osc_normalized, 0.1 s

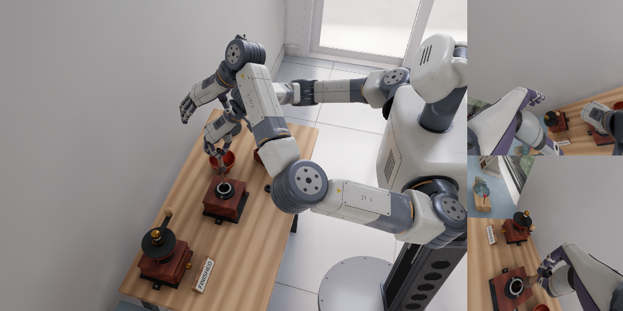R 607 -126 295, 0 0 -100, 92 40 0, 6, tips 16 36 124, 24 52 125, 5 61 125, -10 43 56, -22 42 51. L 609 -48 545, 0 0 -100, -100 0 0, 96, tips 15 12 123, 21 -106 124, 4 -106 125, -13 -107 122, -28 -104 102. Base. Camera 444 772 1333, 9 -65 -76, -100 -7 -6

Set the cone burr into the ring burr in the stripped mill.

[0.001, -0.002, -0.014, 0.000, 0.000, 0.000, 1.00, 0.000, 0.000, 0.000, 0.000, 0.000, 0.000, 0.000, 0.000, 0.000, 0.000, 0.000, 0.000, 0.000, 0.000, 0.000, 0.000, 0.000, 0.000, 0.000, 0.000, 0.000, -1.00, 0.000, 0.000, 0.000, 0.000, 0.000, 0.000, 0.000, 0.000, 0.000, 0.000, 0.000, 0.000, 0.000, 0.000, 0.000, 0.000, 0.000, 0.000]
